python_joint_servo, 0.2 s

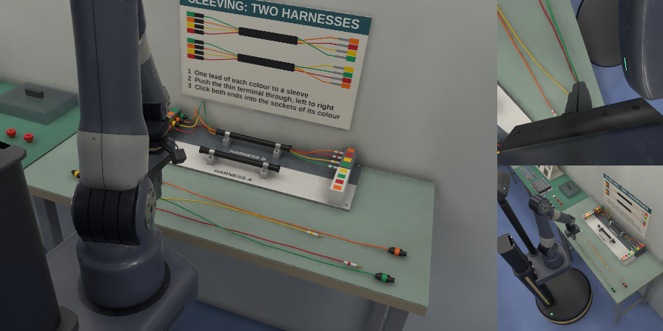R joints -22 15 129 0 36 -69, 282 93 57, 0 0 -100, -100 -3 0, 1. Torso joints 456. Base. Camera -381 -430 691, 76 34 -55, 44 -89 6
arm.servo_j([-0.392, 0.264, 2.250, 0.003, 0.623, -1.211])
arm.gripper.move(0.001)
torso.move(0.456)
base.move(0.000, 0.000, 0.000)

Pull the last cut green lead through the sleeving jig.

arm.servo_j([-0.374, 0.132, 2.165, 0.012, 0.838, -1.077])
arm.gripper.move(0.000)
